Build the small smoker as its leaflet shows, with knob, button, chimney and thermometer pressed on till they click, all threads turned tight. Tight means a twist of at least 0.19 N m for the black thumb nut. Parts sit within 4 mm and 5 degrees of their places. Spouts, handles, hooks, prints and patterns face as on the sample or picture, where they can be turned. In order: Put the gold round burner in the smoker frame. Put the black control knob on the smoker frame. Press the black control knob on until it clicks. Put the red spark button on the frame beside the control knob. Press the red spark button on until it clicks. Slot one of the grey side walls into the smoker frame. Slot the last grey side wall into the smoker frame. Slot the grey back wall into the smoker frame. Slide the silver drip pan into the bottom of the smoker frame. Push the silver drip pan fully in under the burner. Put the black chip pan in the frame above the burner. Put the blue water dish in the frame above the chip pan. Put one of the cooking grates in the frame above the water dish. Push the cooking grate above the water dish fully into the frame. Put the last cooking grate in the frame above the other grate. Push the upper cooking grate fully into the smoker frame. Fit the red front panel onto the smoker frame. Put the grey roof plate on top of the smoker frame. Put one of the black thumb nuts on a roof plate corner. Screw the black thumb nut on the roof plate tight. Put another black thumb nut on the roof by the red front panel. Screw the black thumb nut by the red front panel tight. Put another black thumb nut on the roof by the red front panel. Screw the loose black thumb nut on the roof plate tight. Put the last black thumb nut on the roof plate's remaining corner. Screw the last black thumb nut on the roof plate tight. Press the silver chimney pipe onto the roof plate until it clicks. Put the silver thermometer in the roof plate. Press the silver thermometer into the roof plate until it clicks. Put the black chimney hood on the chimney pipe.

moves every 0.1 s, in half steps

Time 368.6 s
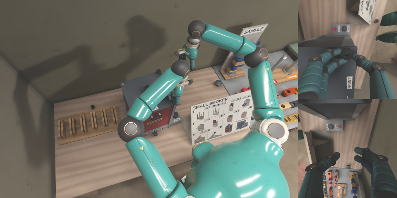C559 R551684412501600501460499592035t500473645i512525647m488525647e620646391 L532692364500600500531500405017t500519645i512478646m488493643e485648308

Lt500507500i500492501m500483503
Li500491501m500479504
Li500494500m500481503
Lm500493502
L498498499t500501501m500501501
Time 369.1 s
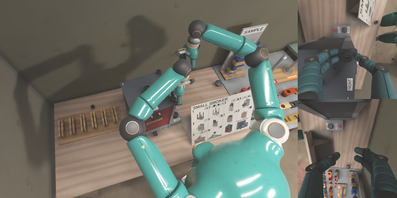C559 R552684413500600501460499592035t500473645i512525647m488525647e620646391 L534692365500600500530500405038t500526645i512470647m488471647e486648308

L498482499i500501500m500504500
L502462496i500504500
L507446477i500505500e501458483
L510444451e490440464
L515448427e482444458
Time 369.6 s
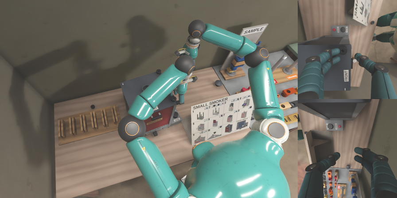C559 R552684413500600501460499592035t500473645i512525647m488525647e620645391 L534681360500600501530500405036t500527646i512474647m488474647e486640304

L517456413
L520460407
L520460407
L520460406
L520460406e487464458
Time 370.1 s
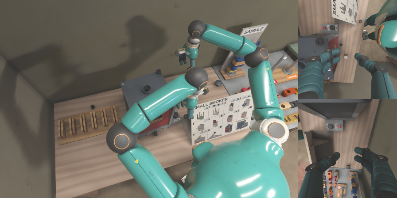C559 R551684413500600501460499592035t500473645i512525647m488525647e620646391 L539671338500600501530501405035t500527646i512475647m488474647e480631294

L520460407e494462457
L520460407e495466460
L520460407e497468461
L520460407e498466457
L521460410e503464457
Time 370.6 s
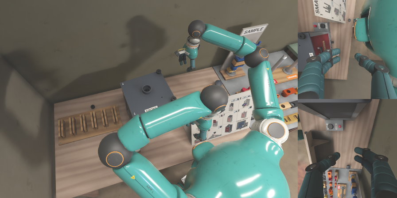C559 R551684413500600501460499592035t500473645i512525647m488525647e620646391 L545660310500600501530501405035t500527646i512475647m488475647e478621282

L518464416
L514472434
L510482456
L506490478
hold
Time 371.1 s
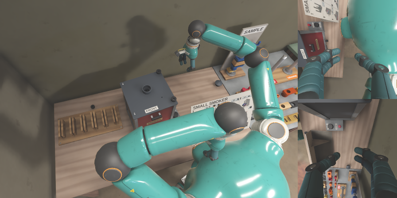C559 R551684412500600501460499592035t500473645i512525647m488525647e620646391 L548653295500600500530500405035t500527646i512475647m488475647e479616275

hold
L500500500
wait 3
B500501499
B500503496
B500506492
